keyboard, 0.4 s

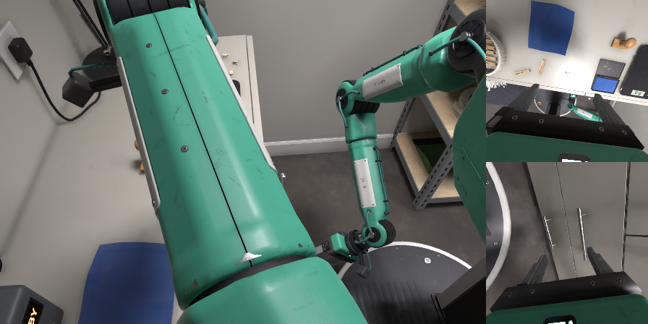R 169 1001 417, -70 72 -4, -72 -70 -3, 80. L -91 359 295, 0 100 0, -4 0 100, 110. Camera 1117, -4 78 63, 100 6 0

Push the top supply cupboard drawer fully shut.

R> d6
